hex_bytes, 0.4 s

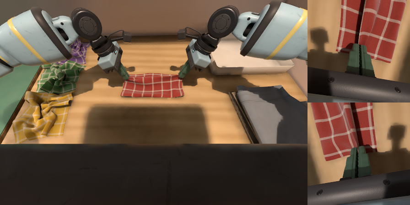R 118 374 333, -36 93 -7, -1 8 100, 2. L -117 379 329, 34 94 -9, -1 -9 -100, 2. Base. Head 0 62. Camera 1217, 0 88 47, 100 0 0

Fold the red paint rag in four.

7CE85487A7C47F17DAFCF7D37B087E83B80C80AFDF800800800800800
